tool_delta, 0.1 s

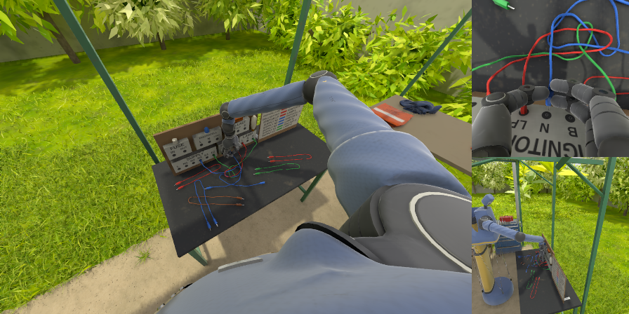R -30 820 738, 5 99 9, -85 9 -51, 1, tips 0 -13 159, 15 9 161, -15 11 161. Base. Head -23 49. Camera 909, 0 76 65, 100 0 0

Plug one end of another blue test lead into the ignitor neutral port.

R492498501500500500499t500522485i500483489m500480488 B500500500
